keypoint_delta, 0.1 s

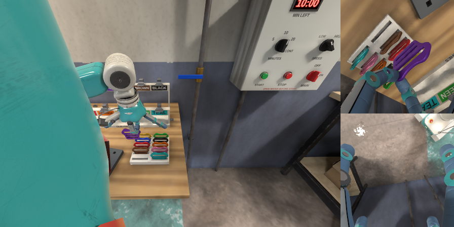R 503 -64 -1, 0 100 0, -58 0 82, 126, tips 0 -73 123, 72 0 123, 0 72 123, -72 0 123. L -118 301 336, -1 98 18, -100 -1 0, 126, tips 0 101 104, 6 0 123, 0 -98 106, -6 0 123. Base. Head 55 35. Camera 455, 0 57 82, 100 0 0

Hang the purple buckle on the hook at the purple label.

R499500500501500500501500500t500500500m500500500 L468483541501502495501502495t500500500i482500488m500499499r517500488 B500500500
